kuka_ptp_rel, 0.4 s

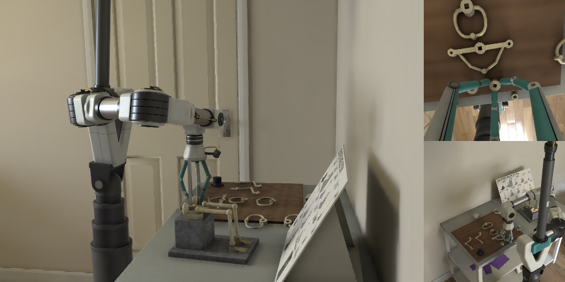R joints 100 37 -104 120 -91 79 26, 382 -60 21, 0 0 -100, -54 -84 0, 24, tips 0 -18 200, 18 11 200, -15 9 200. Torso joints 292. Camera 897 -1583 485, -28 95 -16, 96 28 -3

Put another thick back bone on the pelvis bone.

GRIP(6.9)
SET_thumb({thumb_x 0.0, thumb_y 9.9, thumb_z -3.9})
SET_index({index_x -13.1, index_y -7.2, index_z -4.8})
SET_middle({middle_x 9.4, middle_y -5.6, middle_z -4.8})
